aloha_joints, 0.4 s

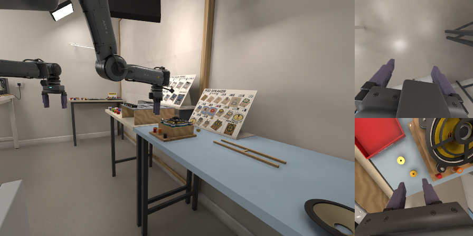R joints 14 2 40 81 -68 -96 -80, 443 -414 914, 4 2 -100, -95 -31 -5, 42. L joints 0 0 -11 99 3 -99 8, 428 180 925, 0 0 -100, 0 -100 0, 94. Torso joints 606. Camera -510 -545 1055, 98 0 -18, 1 -100 4
[0.004, 0.009, -0.189, 1.721, 0.059, -1.723, 0.131, 1.00, 0.244, 0.029, 0.699, 1.419, -1.185, -1.669, -1.396, 0.44, 0.606]

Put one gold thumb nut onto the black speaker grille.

[0.003, 0.008, -0.189, 1.721, 0.059, -1.723, 0.131, 1.00, 0.207, 0.169, 0.470, 1.280, -1.102, -1.508, -1.523, 0.44, 0.606]
